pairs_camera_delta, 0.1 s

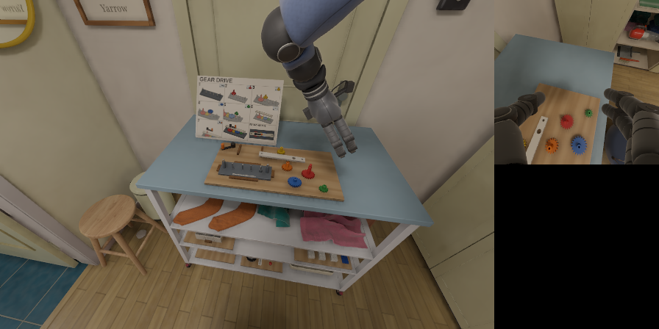R 282 -82 575, 58 56 59, 5 70 -72, 103, tips 0 -68 177, 15 58 178, -15 58 178. Base. Camera 526, 0 -75 -66

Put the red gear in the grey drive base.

position x=-9 y=+10 z=+22 rotation rx=+0.0 ry=-4.8 rz=+7.8 grip=-19 thumb thumb_x=+0 thumb_y=+9 thumb_z=+0 index index_x=+0 index_y=-12 index_z=-1 middle middle_x=+0 middle_y=-12 middle_z=-1 | base forward=+0 left=+0 turn_left=+0.0
